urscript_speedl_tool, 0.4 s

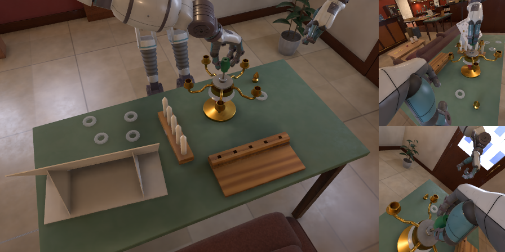R 130 680 831, 3 100 -2, 87 -1 49, 30, tips 22 31 153, 34 81 155, 9 83 154. L 462 680 980, -32 94 12, 34 0 94, 25, tips 24 -27 133, 25 -89 135, 9 -54 92. Base. Camera 941, 0 79 62, 100 0 0

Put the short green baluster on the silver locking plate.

speedl(in_tool([0.003, -0.001, 0.089, 0.00, 0.00, 0.00]), a=5) # right
rq_move(222) # right
set_thumb([0.000, 0.000, 0.000]) # right
set_index([0.000, 0.000, 0.000]) # right
set_middle([0.000, 0.000, 0.000]) # right
speedl(in_tool([0.000, 0.000, 0.000, 0.00, 0.00, 0.00]), a=5) # left
rq_move(202) # left
set_thumb([0.000, 0.000, 0.000]) # left
set_index([0.000, 0.000, 0.000]) # left
set_middle([0.000, 0.000, 0.000]) # left
set_base([0.000, 0.000, 0.000])
